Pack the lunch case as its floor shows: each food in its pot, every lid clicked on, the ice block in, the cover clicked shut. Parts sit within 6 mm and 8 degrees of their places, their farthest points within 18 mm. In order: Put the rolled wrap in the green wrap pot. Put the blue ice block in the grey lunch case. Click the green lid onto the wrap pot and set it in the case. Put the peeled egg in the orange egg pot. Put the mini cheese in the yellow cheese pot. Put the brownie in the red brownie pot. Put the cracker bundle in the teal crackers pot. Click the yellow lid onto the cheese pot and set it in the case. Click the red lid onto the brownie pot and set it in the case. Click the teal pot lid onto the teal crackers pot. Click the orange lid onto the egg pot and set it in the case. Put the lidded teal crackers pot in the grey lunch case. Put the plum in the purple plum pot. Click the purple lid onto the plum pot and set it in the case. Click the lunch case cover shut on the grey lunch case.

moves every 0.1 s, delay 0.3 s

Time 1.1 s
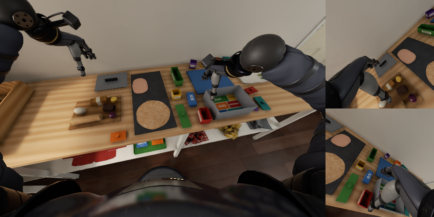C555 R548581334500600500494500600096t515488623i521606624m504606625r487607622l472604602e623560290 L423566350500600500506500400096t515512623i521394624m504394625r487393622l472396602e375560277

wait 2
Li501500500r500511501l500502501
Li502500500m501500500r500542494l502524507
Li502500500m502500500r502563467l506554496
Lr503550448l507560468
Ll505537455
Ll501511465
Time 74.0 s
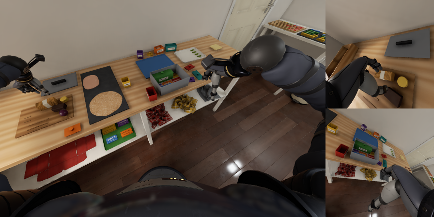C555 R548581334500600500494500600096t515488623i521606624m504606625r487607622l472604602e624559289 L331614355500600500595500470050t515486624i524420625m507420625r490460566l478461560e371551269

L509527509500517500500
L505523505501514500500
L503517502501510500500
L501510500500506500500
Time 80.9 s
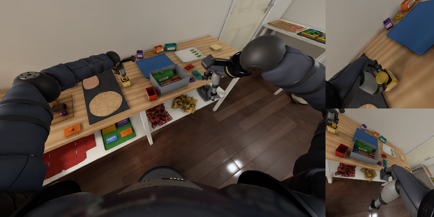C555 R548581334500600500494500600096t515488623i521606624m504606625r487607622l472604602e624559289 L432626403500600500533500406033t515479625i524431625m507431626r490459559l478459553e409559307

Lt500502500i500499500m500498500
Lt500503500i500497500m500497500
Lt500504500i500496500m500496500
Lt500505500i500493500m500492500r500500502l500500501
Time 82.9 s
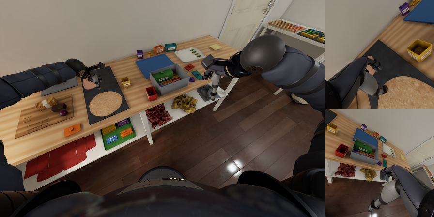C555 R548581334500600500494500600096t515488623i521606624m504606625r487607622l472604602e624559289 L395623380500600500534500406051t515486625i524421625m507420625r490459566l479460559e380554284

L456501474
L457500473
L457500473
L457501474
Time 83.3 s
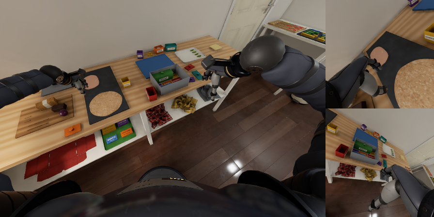C555 R548581334500600500494500600096t515488623i521606624m504606625r487607622l472604602e624559289 L375623368500600500533500406051t515486625i524421625m507420625r490459566l479461559e371554270

L456501474
L457503474
L459506475
L468509481
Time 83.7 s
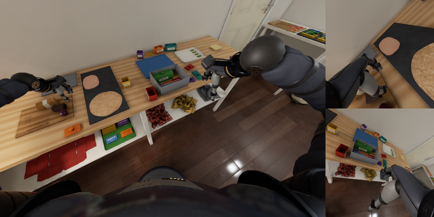C555 R548581334500600500494500600096t515488623i521606624m504606625r487607622l472604602e624559289 L356623356500600500534500406051t515486625i524421625m507420625r490459566l479461559e366554257

L480512488
L491509495
L497505498
hold
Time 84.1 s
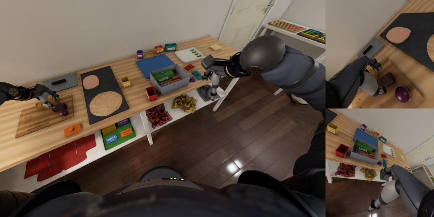C555 R548581334500600500494500600096t515488623i521606624m504606625r487607622l472604602e624559289 L341627346500600500534500406051t515486625i524421625m507420625r490459566l479461559e364555249

hold
hold
L500506500
L501512500e500499506
L501514500
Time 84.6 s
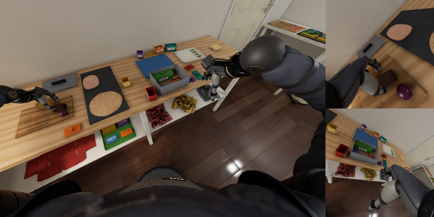C555 R548581334500600500494500600096t515488623i521606624m504606625r487607622l472604602e624559289 L339629345500600500534500406051t515486625i524421625m507420625r490459566l479461559e364555248

L500511501
L500510499
L500507500
L500503500
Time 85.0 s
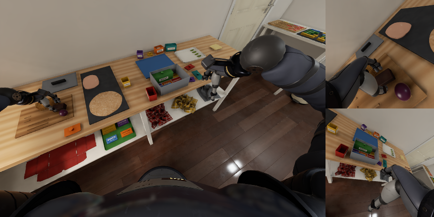C555 R548581334500600500494500600096t515488623i521606624m504606625r487607622l472604602e624559289 L339632345500600500533500406051t515486625i524421625m507420625r490459566l479461559e364555250

hold
hold
L500500500t500495500i500505500m500505500
L500501500
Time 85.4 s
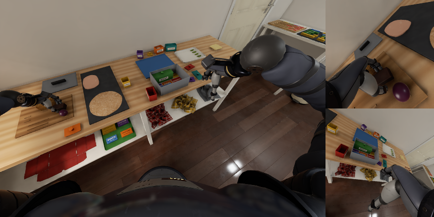C555 R548581334500600500494500600096t515488623i521606624m504606625r487607622l472604602e624559289 L339636345500600500534500406051t515486625i524421625m507420625r490459566l479461559e365556251

Lt500495500i500505500m500505500
Lt500495500i500505500m500505500
Lt500495500i500505500m500504500
Lt500495500i500505500m500504500
Lt500499499i500501500m499500500
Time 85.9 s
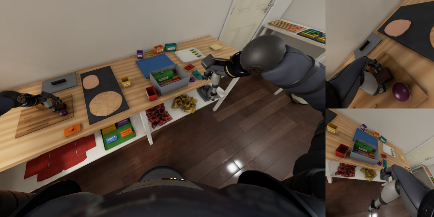C555 R548581334500600500494500600096t515488623i521606624m504606625r487607622l472604602e624559289 L339636345500600500534500406041t515482625i524425625m507425625r490459566l479461559e365556251

Lt500495499i499502500m499501500r500500499
Lt501493498i499502499m500502499r500500497l500500497
Li499504499m500503499
Li500504499r500500497
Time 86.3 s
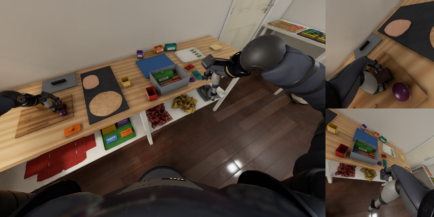C555 R548581334500600500494500600096t515488623i521606624m504606625r487607622l472604602e624559289 L339636345500600500534500406035t515479625i524429626m507429625r490459566l479461559e365556251

L500497500r500500497l500500498
L500493500t500495500l500499498
L502486500500502500500r500499497l500499498
L506479501500505500500
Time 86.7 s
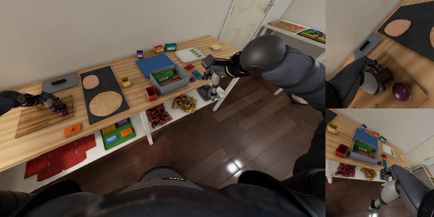C555 R548581334500600500494500600096t515488623i521606624m504606625r487607622l472604602e624559289 L339636345500600500534500406033t515477624i524429625m506429625r490459563l479460557e365556251

L519472504501509499500
L534470506500513499500
L545477509500515500500
L549486510500516500500t500495499i500504500m500503500l500500499
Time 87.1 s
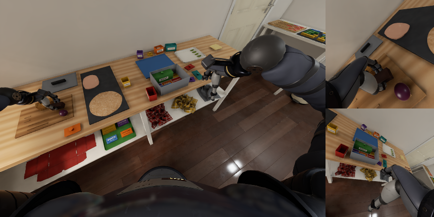C555 R548581334500600500494500600096t515488623i521606624m504606625r487607622l472604602e624559289 L340630345500600500530500405032t515477624i524430625m506429625r490459560l478459554e364555249

L551492510500516500500
L552496510500515500500
L552498510500515500500e502497515
L552498510500515500500
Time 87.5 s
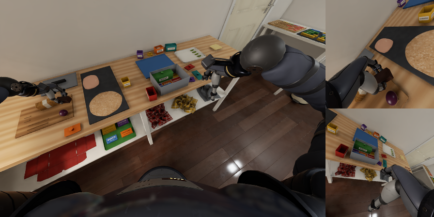C555 R548581334500600500494500600096t515488623i521606624m504606625r487607622l472604602e624559290 L358620349500600500509500400031t515476624i524430625m506430625r490459559l478459554e364553248

L552497511500515499500
L552499510500515499500
L552499510500516500500
L552498510500516500500
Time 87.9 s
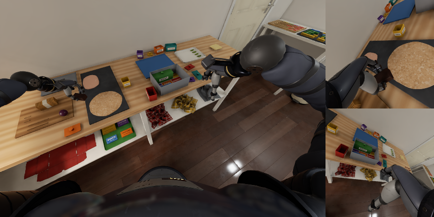C555 R548581334500600500494500600096t515488623i521606624m504606625r487607622l472604602e624559289 L381619354500600500485500401031t515476624i524431626m506430625r490459559l478459553e365552254

L552498510500515500500e511498527
L552498510500515500500
L552497510500515499500
L552498510500515499500
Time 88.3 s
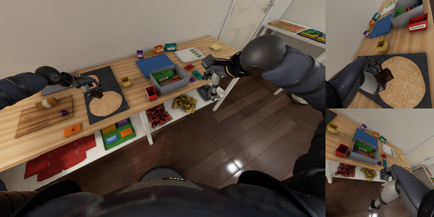C555 R548581334500600500494500600096t515488623i521606624m504606625r487607622l472604602e624559289 L405618359500600500462500408031t515476624i524431626m506430625r490459559l478459553e368553264

L552498510500515500500e520501531
L551498510500515500500e523500532
L551498510500515500500e525501531
L552498510500515500500
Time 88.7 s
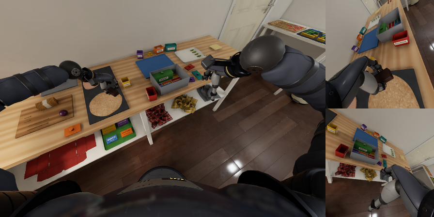C555 R548581334500600500494500600096t515488623i521606624m504606625r487607622l472604602e624559289 L428618364500600500441500419031t515476624i524431626m506430625r490459559l478459553e375554277

L552498510501515500500
L552498510501515499500
L552501510500515499500t502495499i499503499e537506528
L549503509500515500500
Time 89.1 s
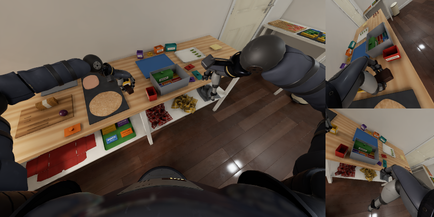C555 R548581334500600500494500600096t515488623i521606624m504606625r487607622l472604602e624559289 L451617369500600499424499435031t515476624i524431626m506430625r490459559l478459553e386554291

L538507507500512500500
L525511504500508500500
L511508502501505500500
L503504501
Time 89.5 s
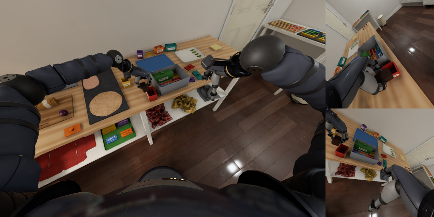C555 R548581334500600500494500600096t515488623i521606624m504606625r487607622l472604602e624559289 L473618374500600500411500455030t516476624i524431625m506431625r490459559l478459553e402558304

hold
Lt499495499m500502499
hold
hold
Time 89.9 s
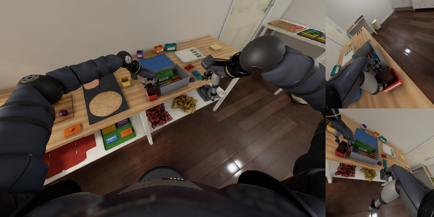C555 R548581334500600500494500600096t515488623i521606624m504606625r487607622l472604602e624559289 L480621375500600500407500462030t516476624i524431625m506431625r490459559l478459553e409561307

hold
L499504499500501500500
L500508499
L501509500500501500500
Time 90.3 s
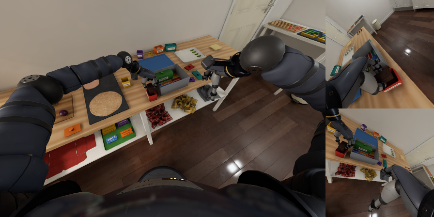C555 R548581334500600500494500600096t515488623i521606624m504606625r487607622l472604602e624559289 L480621375500600500407500462030t515476624i524431625m506431625r490459559l478459553e409561307

L500507500500502500500
L500506500
L500504500
hold
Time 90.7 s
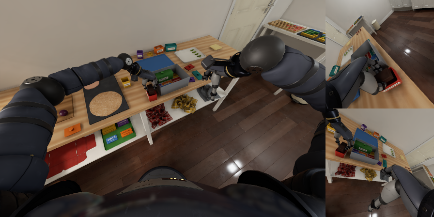C555 R548581334500600500494500600096t515488623i521606624m504606625r487607622l472604602e624559289 L480624375500600500407500463030t515476624i524431625m506431625r490459559l478459553e409563307

hold
hold
L500501499t500498500i500502500m500501500
Lt499500500i500501500m500501500
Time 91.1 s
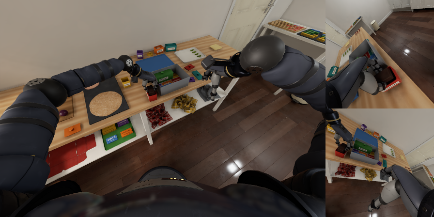C555 R548581334500600500494500600096t515488623i521606624m504606625r487607622l472604602e624559289 L480626375500600500406500465030t515476624i524431625m506431625r490459559l478459553e410564307

Lt500501500i500498500m500498500
L500500500t500502500i500497500m500497500
Lt500503500i500496500m500496500
Lt500505500i500494500m500495500r500500502l500500501
Lm500496500r500500503l500500503
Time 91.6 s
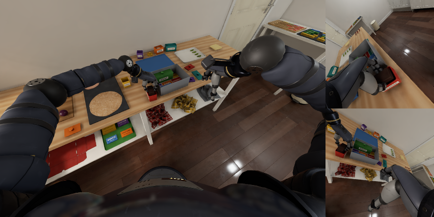C555 R548581334500600500494500600096t515488623i521606624m504606625r487607622l472604602e624559289 L480626375500600500406500465033t514478624i524430626m506429625r490459559l478459553e410564307

Lt501503500r500500503
Lr499500503l500500503
Lm500499500
L499499500t500503500i500497500m500496500r500500502l500500502
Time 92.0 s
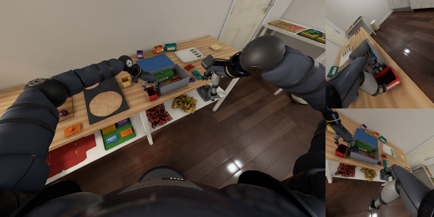C555 R548581334500600500494500600096t515488623i521606624m504606625r487607622l472604602e624559289 L480626375500600500406500465043t514482624i524424626m506424625r490459561l478460555e410565307

L494493499500498500500r500500502
L486488498500495500500m500498500e486489495
L469489496500490500500r500501501l501501501e474486489
L453494494500485500500r500501501
L446498493500483500500
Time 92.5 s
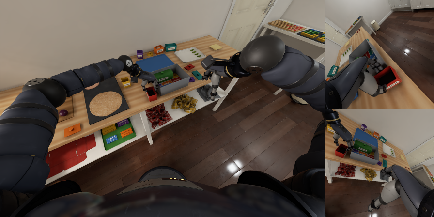C555 R548581334500600500494500600096t515488623i521606624m504606625r487607622l472604602e624559289 L479625375500600500407500463049t515485624i524421626m506421625r490459565l478460558e409564307

L446499492500483500500
L446499493500483500500e467491472
L447499493499483500500e471492472
L447499493499482500500e474493472
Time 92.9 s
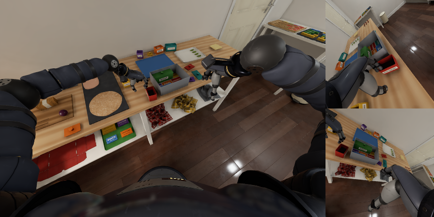C555 R548581334500600500494500600096t515488623i521606624m504606625r487607622l472604602e624559289 L461622372500600500416500445050t515486624i524421626m506420625r490460566l479461559e394559298

L447500493500482500500e477494473
L446500493500483500500e479495472
L446499493500483500500
L447499493500483500500
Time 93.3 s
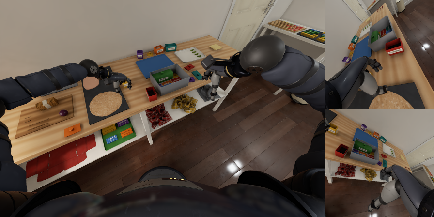C555 R548581334500600500494500600096t515488623i521606624m504606625r487607622l472604602e624559289 L437622369500600500434500425050t515486624i524421626m506420625r490460566l479461559e381556285

L447500493500483501500
L447500493500483501500
L447499493500483500500
L447499493500483500500
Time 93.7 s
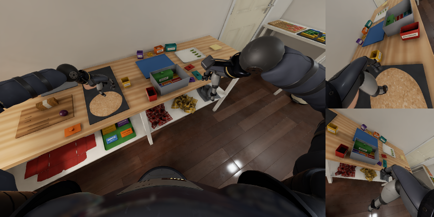C555 R548581334500600500494500600096t515488623i521606624m504606625r487607622l472604602e624560289 L414622365501600500456500410050t515486624i524421626m506420625r490460566l479461559e373555273

L447499493500483500500e493496485
L447500493499483500500
L446499493500483500500
L446500493500483501500
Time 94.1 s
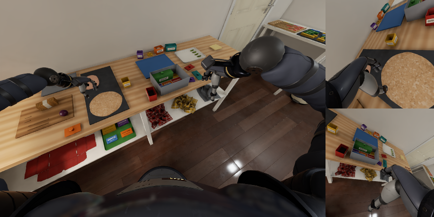C555 R548581334500600500494500600096t515488623i521606624m504606625r487607622l472604602e624560289 L390622362500600500482500402050t515486624i524421626m506420625r490460566l479461559e368555262

L447499493500482501500
L447499493500482500500
L447499493500483500500
L447500493500483501500e500499503
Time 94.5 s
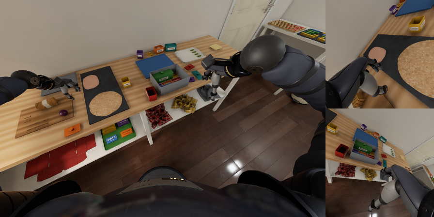C555 R548581334500600500494500600096t515488623i521606624m504606625r487607622l472604602e624559289 L366621358500600500508500400050t515486624i524421626m506420625r490460566l479461559e366553257

L447500494500483501500e502498507
L447501494500483500500
L450504493500483500500
L461509495500486501500
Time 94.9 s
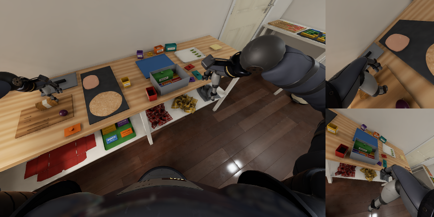C555 R548581334500600500494500600096t515488623i521606624m504606625r487607622l472604602e624559289 L342621355501600500535500406050t515486624i524421626m506420625r490460566l479461559e366554256

L475512497500491501500
L488509499500495501500
L496504499
L500501500
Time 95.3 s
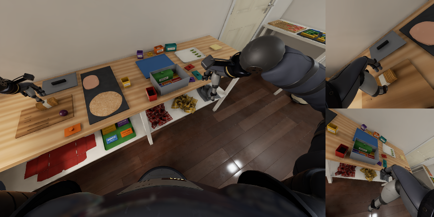C555 R548581334500600500494500600096t515488623i521606624m504606625r487607622l472604602e624559289 L321623352501600500556499417050t515486624i524420626m506420625r490460566l479461559e368556261

hold
hold
L500506500500499500500
L500512500
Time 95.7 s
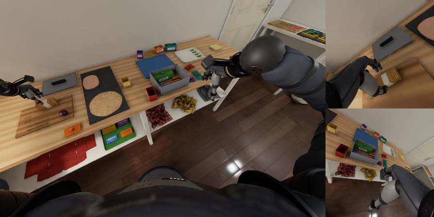C555 R548581334500600500494500600096t515488623i521606624m504606625r487607622l472604602e624559289 L318626351500600500560500420050t515486624i524420626m506420625r490460566l479461559e368557263

L500514500500500500500
L500512500
L500510499
L500506500
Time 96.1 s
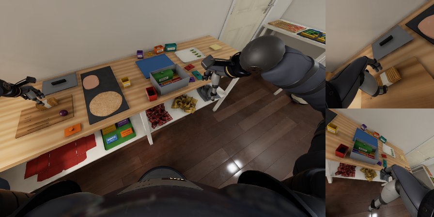C555 R548581334500600500494500600096t515488623i521606624m504606625r487607622l472604602e624559289 L318628351500600500561500421050t515486624i524420626m506420625r490460566l479461559e369558264

L501503500
hold
hold
hold
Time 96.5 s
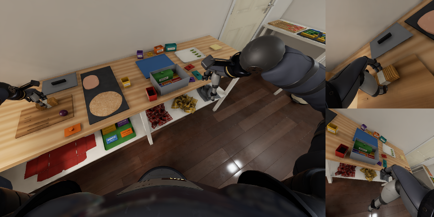C555 R548581334500600500494500600096t515488623i521606624m504606625r487607622l472604602e624559289 L317633351500600500560500420050t515486624i524420626m506420625r490460566l479461559e370560265

L500500500t500495500i500505500m500505500
L500501500
Lt500495500i500506500m500505500
Lt500496500i500506500m500505500
Lt500496500i500506500m500505500
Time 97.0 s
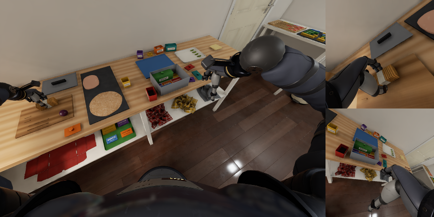C555 R548581334500600500494500600096t515488623i521606624m504606625r487607622l472604602e624559289 L318633351500600500560500420046t515484624i524423626m506423625r490460566l479461559e370560265

Lt500496500i500506500m500505500
Lt500501500i500501500m500505500
Lt500496499i500502499m500501499
Lt501491498i499504499m500501499r500500497l500500498
